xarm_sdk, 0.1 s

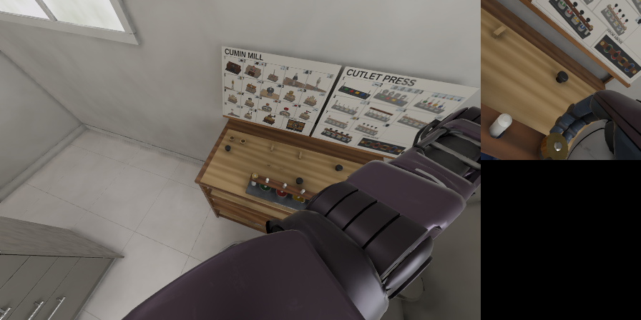R 95 -486 121, 0 0 -100, 42 -91 0, 21, tips 13 22 104, 20 56 105, 6 54 105, -9 36 47, -18 35 43. Base. Head -30 57. Camera 110 -39 765, 47 -27 -84, -50 -87 0
arm.set_servo_cartesian([95.3, -485.7, 120.6, -179.8, 0.1, 25.0])
arm.set_gripper_position(221)
arm.move_thumb(13.0, 21.6, 104.2)
arm.move_index(19.6, 55.9, 105.2)
arm.move_middle(5.5, 54.5, 104.6)
arm.move_ring(-8.9, 35.9, 47.0)
arm.move_little(-18.3, 35.4, 42.9)
base.move(0.0, 0.0, 0.0)
head.move(-29.8, 57.3)

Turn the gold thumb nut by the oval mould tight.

arm.set_servo_cartesian([94.9, -484.8, 122.0, -180.0, -0.2, 25.0])
arm.set_gripper_position(65)
arm.move_thumb(14.1, 31.6, 102.2)
arm.move_index(19.6, 49.4, 103.7)
arm.move_middle(5.2, 49.9, 103.1)
arm.move_ring(-8.6, 35.6, 47.1)
arm.move_little(-17.8, 35.0, 43.0)
base.move(0.1, 0.2, 0.0)
